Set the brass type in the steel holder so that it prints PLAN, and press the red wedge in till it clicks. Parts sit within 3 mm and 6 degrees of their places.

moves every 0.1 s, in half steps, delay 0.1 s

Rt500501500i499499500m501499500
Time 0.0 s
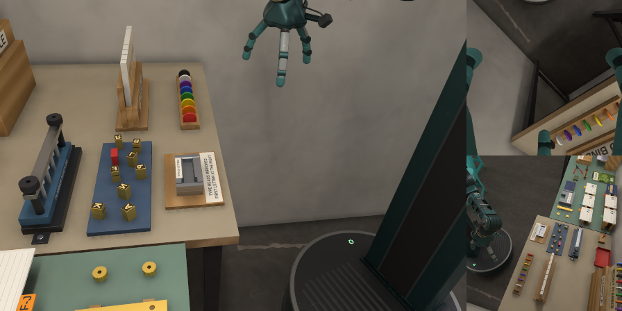C539 R532590452500600500412500453148t500416653i573542653m427542653e575529414

Rt500507501i491495501m509495501
Rt500526506i475485506m525485506
Rt500540507i473484505m527484505
Rt500541503i473484502m527484502
Rt500545494i473484498m527484498
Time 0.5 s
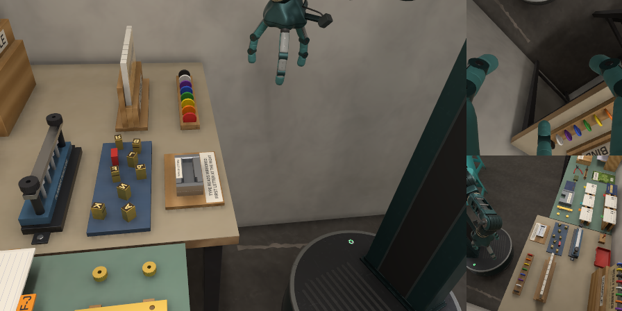C539 R532590452500600500412500453105t500440658i553531657m447531657e575529414

Rt500546484i477487496m523487496
Rt500543476i483490495m517490495
Rt500537469
Rt500529469
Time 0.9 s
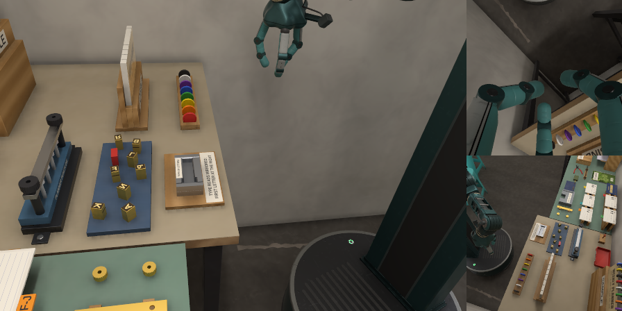C539 R532590452500600500412500453023t500498645i525514654m475514654e575529414

Rt500521476
Rt500511485
Rt500504490
Rt500500496
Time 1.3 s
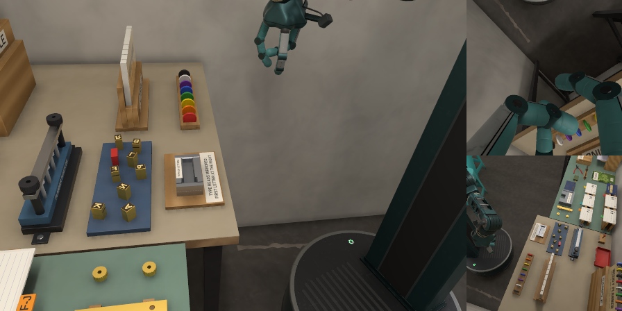C539 R532590452500600500412500453035t500529612i521512652m479512652e575529414

R496500499499500504500t500499498
R490500494495500507500t500499498
R477500487492500516500
R461500478485500527500t500499497
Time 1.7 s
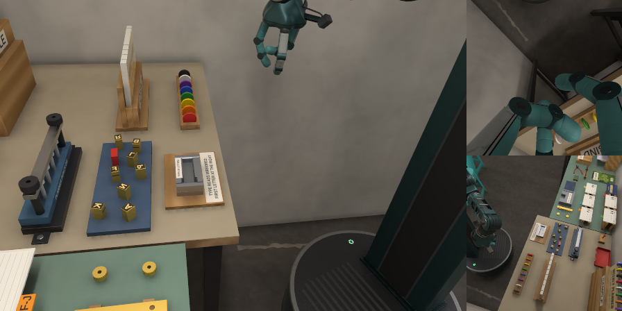C539 R531591452498600499412497453035t500529607i521512652m479512652e576529414

R448500467482500536500t500499496
R437500458480502541500
R436502449480516541500t500500498
R440500440483534538500
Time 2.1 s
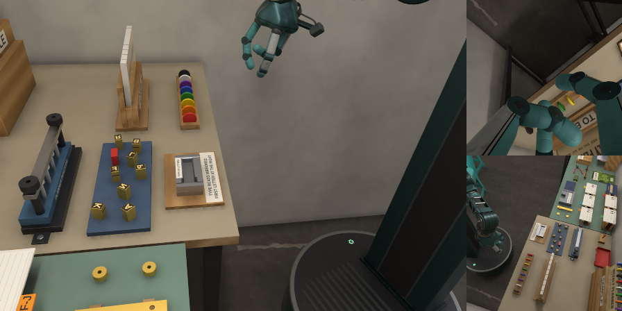C539 R520591445474596487415471456034t500528603i521512652m479512652e578530413

R445498431490558532500t500501500
R454498424495580524500t500501501
R461496418499590514500t500501501
R467496414499594502500t500500502
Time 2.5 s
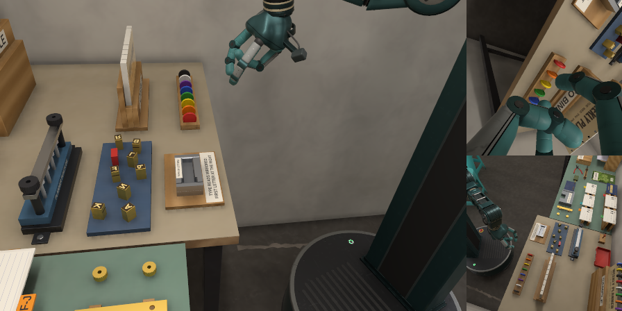C539 R507590431448585496415448493034t500529602i521512652m479512652e583533407

R468494412495594492500t500500502
R469494413489596483500t500500503
R473492414484596481500
R477492422479594481500
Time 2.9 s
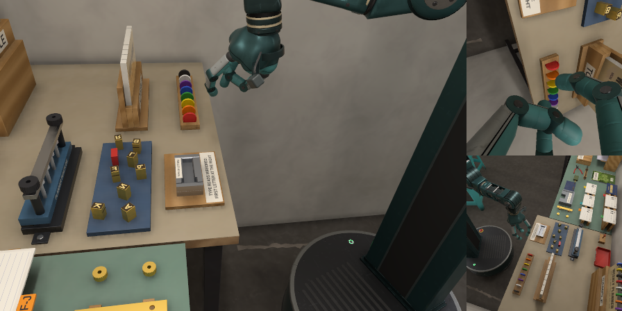C539 R501589413461588527428452550035t500529605i521512652m479512652e576531400

R482494435480586486500
R489494457484564492500
R494496476489540496500
hold
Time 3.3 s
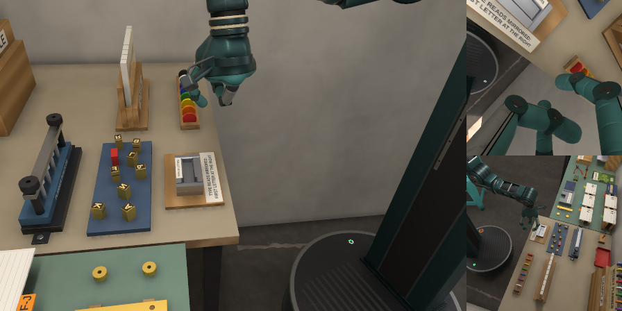C539 R497588399489594531467467588035t500529606i521512652m479512652e564525397

hold
R499500502499500502500
hold
R500502500
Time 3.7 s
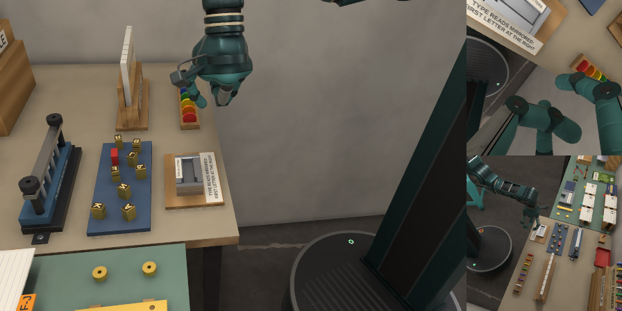C539 R497588398491595529473469591035t500529606i521512652m479512652e563524397

R500514500e500514500
R502530501e500530500
R500540500e500540500
R500542500e498542499
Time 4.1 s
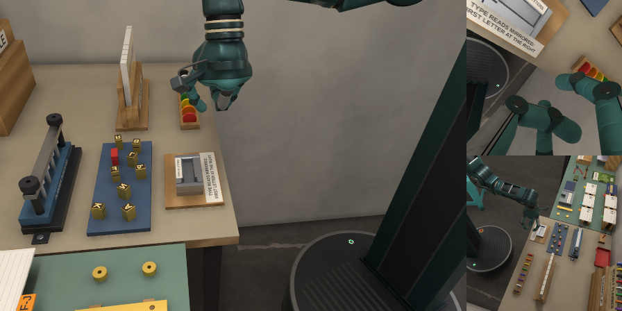C539 R497591398491595529474469591035t500529606i521512652m479512652e563527397

R500532500e498538499
R500516500e500522500
hold
hold
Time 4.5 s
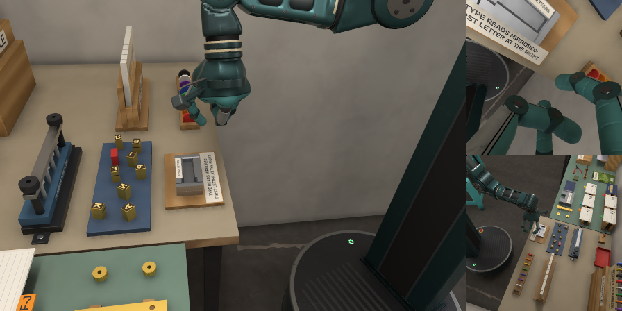C539 R497598398491595529473469591035t500529606i521512652m479512652e563535397

hold
B508500500
B522500500
B537500500
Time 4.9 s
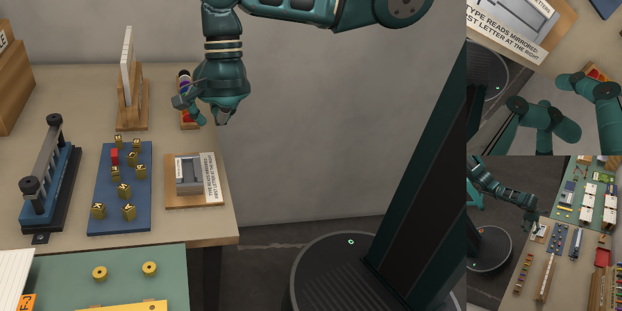C539 R497597398491595529474469591035t500529606i521512652m479512652e563534397

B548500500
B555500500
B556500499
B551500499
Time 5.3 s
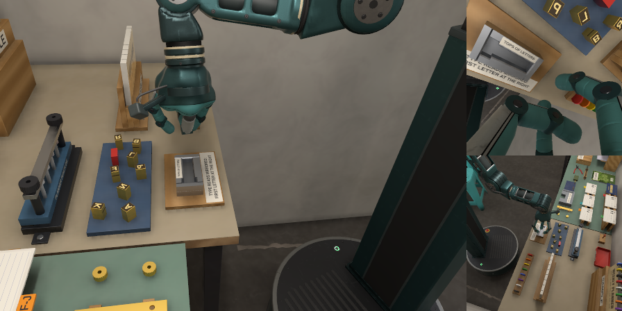C539 R479598389491595529474469591035t500529606i521512652m479512652e546534388

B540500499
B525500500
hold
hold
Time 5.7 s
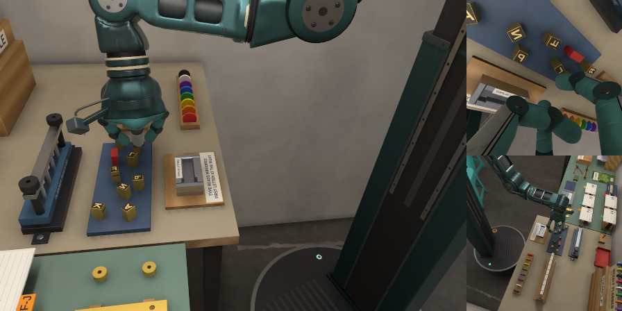C539 R463598380492595530474469591035t500529606i521512652m479512652e530534380

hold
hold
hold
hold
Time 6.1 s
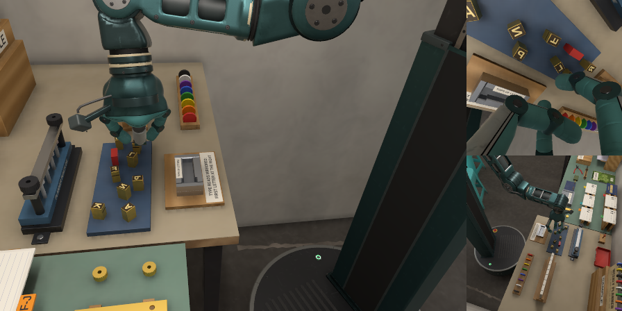C539 R465597381491595529474469591035t500529606i521512652m479512652e530534380

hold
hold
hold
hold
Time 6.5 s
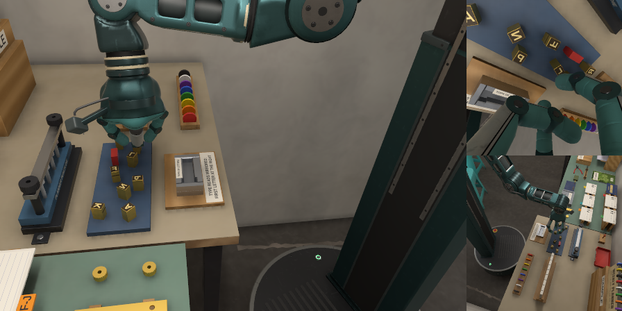C539 R464598381491595529474469591035t500529606i521512652m479512652e530534380

R500508489500504500500
R499518476500508500500
R500526468500510500500
R501528464500512500500
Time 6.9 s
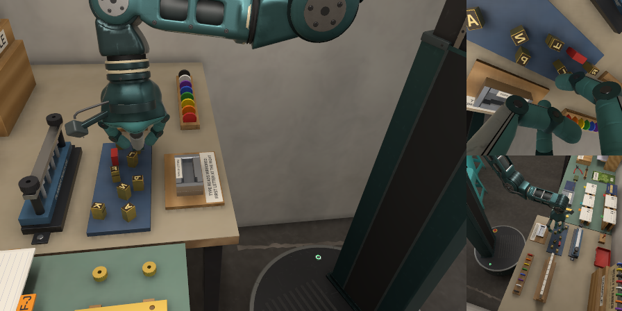C539 R464599379492595530476469592035t500529606i521512652m479512652e530534379

R502524467500512500500
R502518473500510500500
R499512485500506500500
hold
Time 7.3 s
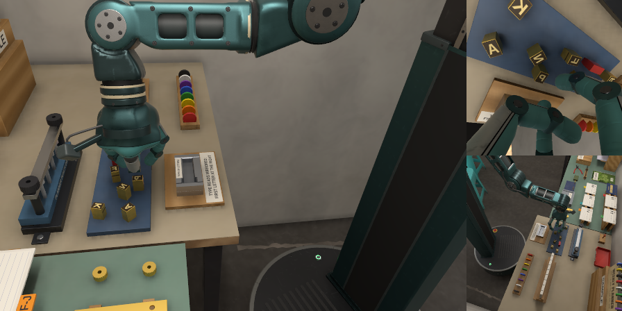C539 R464605372495595531484469594035t500529606i521512652m479512652e529534376

R500500500
hold
R502502501
R500510500
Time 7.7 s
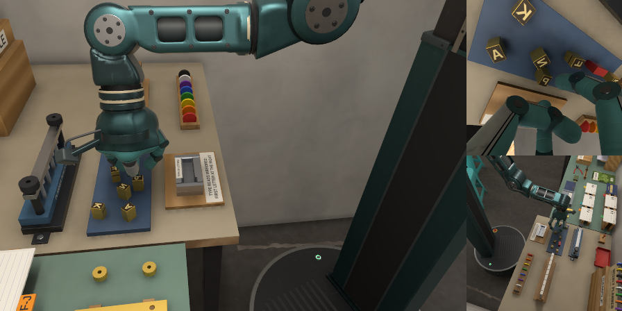C539 R464605371495595531485469594035t500529606i521512652m479512652e529534376

R499520502500502500500
R499524502
R499524502
R500518500
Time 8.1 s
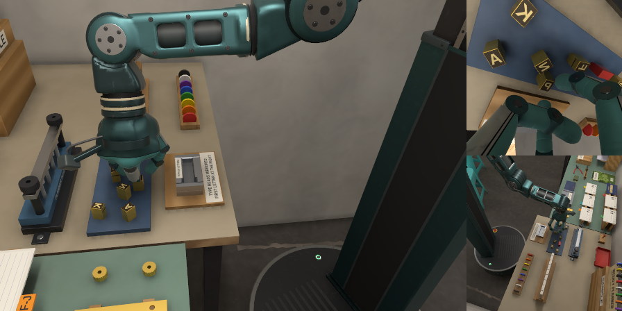C539 R464609371496595531486469594035t500529606i521512652m479512652e528533376

R500512500
hold
hold
R498500499
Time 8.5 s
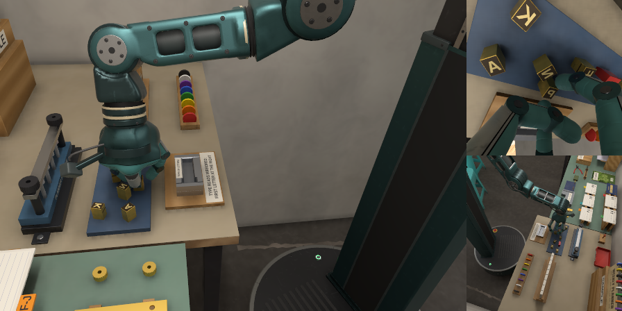C539 R464612371496595531486469594035t500529606i521512652m479512652e527532376

hold
hold
Ri494496501m506496501
hold
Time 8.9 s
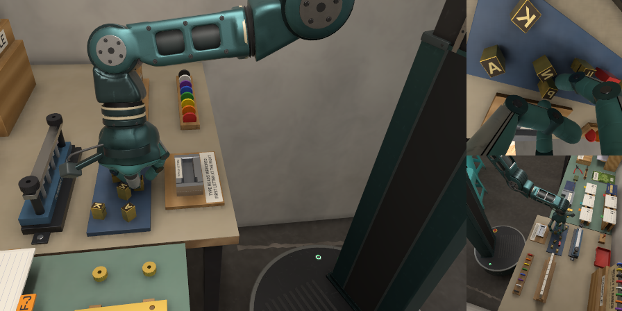C539 R464612371496595531486469594035t500529606i521512652m479512652e527532376

Ri493496500m507496500
Ri495497499m505497499
Ri493496498m507496498
Ri490494497m510494497
hold
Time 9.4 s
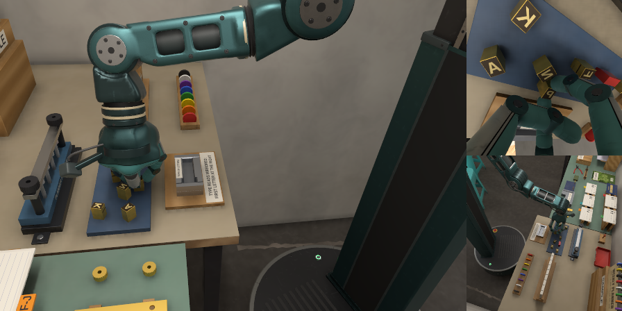C539 R464612371496595531486469594026t500529606i515509654m485509654e527532376

Ri489494496m511494496
Ri487492493m513492493
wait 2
R500494500
R502484501
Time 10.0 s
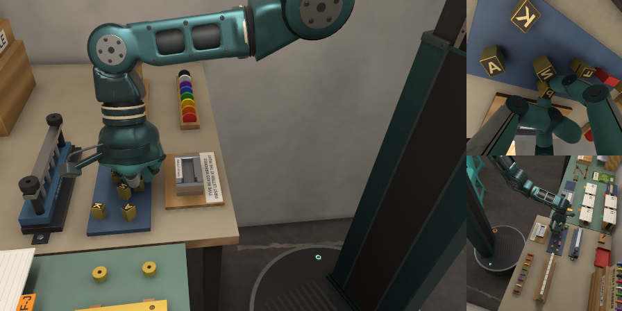C539 R464611371496595531486469594025t500529606i515508654m485508654e527532376

R500472500
R502464501
R513458510
R529456520
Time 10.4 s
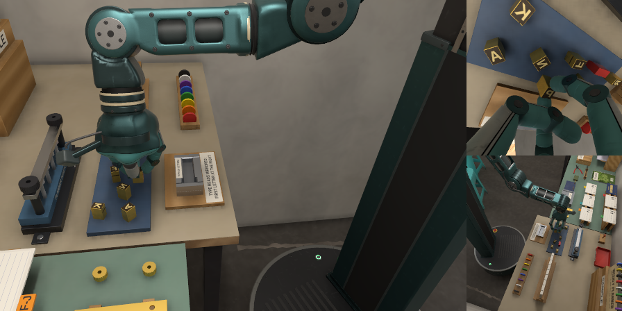C539 R465604372495595530486469594025t500529606i515508654m485508654e531535376

R548470531
R561490541500502500500
R568500546
R564500544
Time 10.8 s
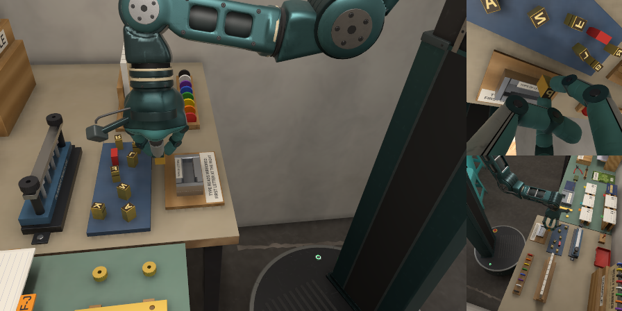C539 R475600379495595530486470594025t500529606i515508654m485508654e540539379

R553504535501502498500
R537506525
R518504514
R507502505
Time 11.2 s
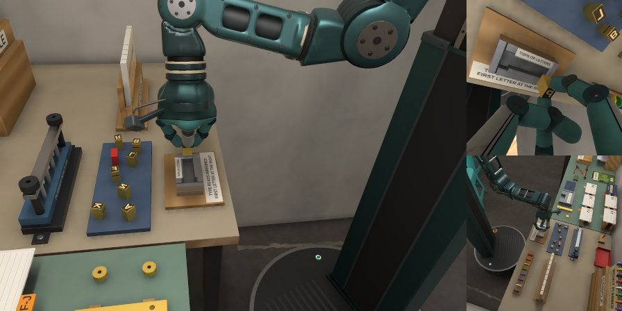C539 R486601386496595530487470594025t500529606i515508654m485508654e551544381

hold
hold
R496502500
R493504502497498501500
R496508500
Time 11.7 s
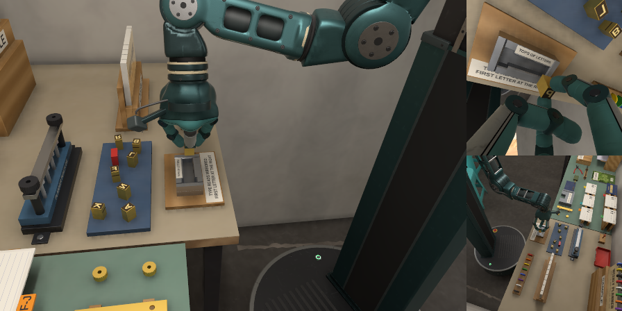C539 R486601386496595530487469594025t500529606i515508654m485508654e551544381

R498514499
R500518500
R500518500
R500516500
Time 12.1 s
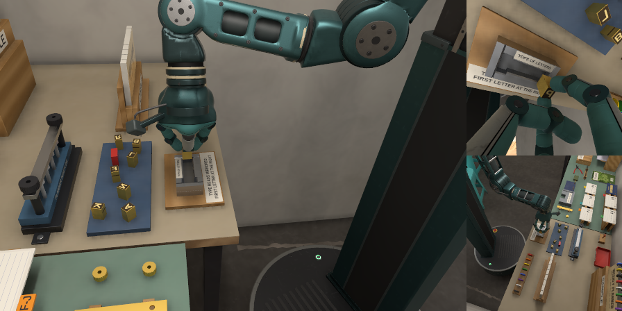C539 R485604386496596529486470595025t500529606i515508654m485508654e551544381

R500514500
R500512500
R500512500
R499510502
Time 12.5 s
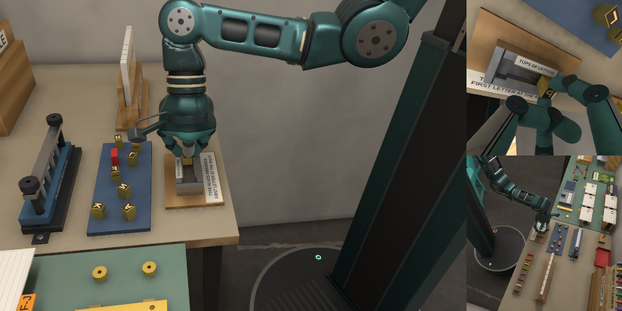C539 R485607386496596529486470595025t500529606i515508654m485508654e551543381

R499506502
R499502502
R499502502
hold
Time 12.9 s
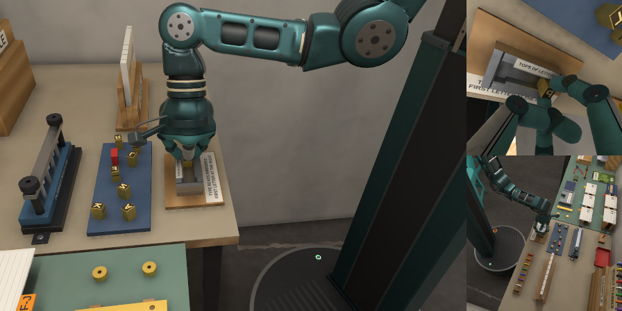C539 R485609386496596529486470595025t500529606i515508654m485508654e551543382

hold
Ri506503500m496502500
Ri506504499m493504500
Rm494504499
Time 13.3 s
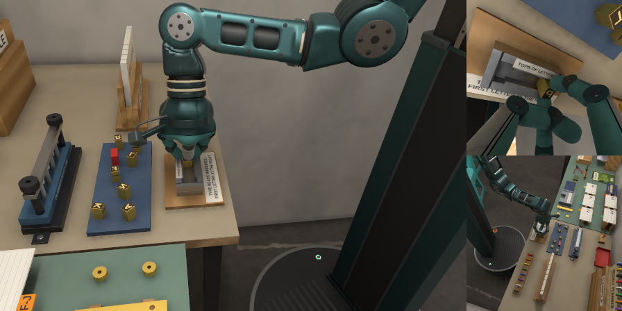C539 R485609386496596529486470595028t500529606i516509654m484509654e551543382

Ri506503500m494503500
Ri502501500m499501499
hold
Ri499499499m502499499
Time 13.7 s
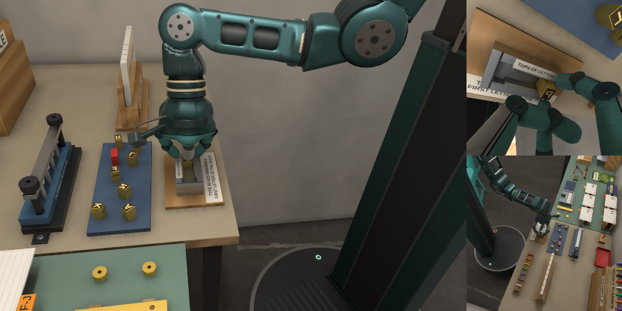C539 R485609386495596529486470595036t500529606i522513653m478513653e550543382

hold
hold
R502496501
R502492501
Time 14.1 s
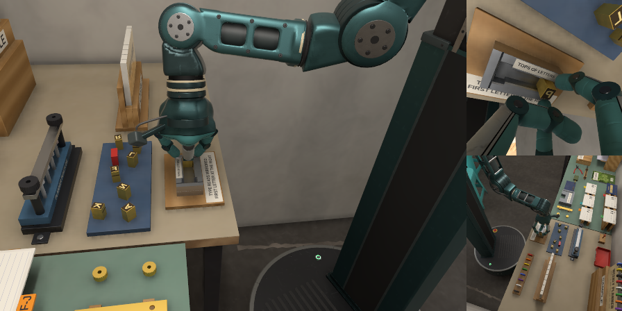C539 R485609386495596529486470595034t500529606i521512652m480512653e551543382

R500488500
R498484499500498500500
R491482501502486501500
R480482503502470501500
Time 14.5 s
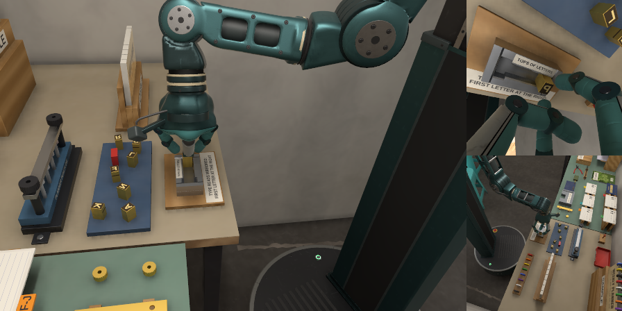C539 R485606386495596529485470594034t500529606i520512652m480512653e551543382

R464488503504446501500
R450494506506426502500
R443500508506416502500
R441500509506416502500
